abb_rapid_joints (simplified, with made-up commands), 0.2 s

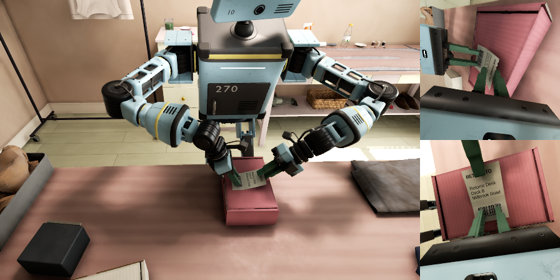R joints 109 36 -97 105 -87 54 -23, 481 -52 88, 2 48 -88, 100 -2 1, 24. L joints 104 42 -95 104 -68 40 -135, 482 39 104, -1 -75 -66, 0 66 -75, 16. Torso joints 421. Base. Camera 1044 -178 687, -79 5 -61, 5 100 1
T_ROB_R: MoveAbsJ [109.0,36.4,-96.5,105.0,-86.8,54.5,-23.4], v10, fine, tool0;
T_ROB_R: g_MoveTo 24.4;
T_ROB_L: MoveAbsJ [104.4,41.6,-95.2,103.7,-68.4,39.7,-134.8], v10, fine, tool0;
T_ROB_L: g_MoveTo 16.2;
Set_torso [420.8];
Set_base [0.0,0.0,0.0];

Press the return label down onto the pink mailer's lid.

T_ROB_R: MoveAbsJ [108.8,36.2,-96.9,104.8,-87.3,54.3,-23.3], v20, fine, tool0;
T_ROB_R: g_MoveTo 24.3;
T_ROB_L: MoveAbsJ [104.1,43.1,-94.4,103.9,-67.4,40.8,-136.2], v60, fine, tool0;
Set_base [-0.2,0.0,0.0];
